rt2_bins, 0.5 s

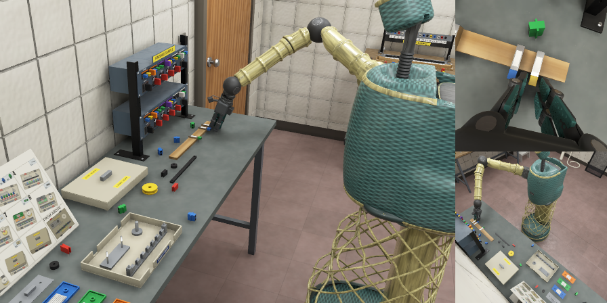R 849 -306 906, 34 0 -94, 0 -100 0, 25. Base. Camera 83 1638 1851, 30 -83 -46, -93 -35 4

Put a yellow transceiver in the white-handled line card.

0 128 128 129 128 128 128 255 128 128 128
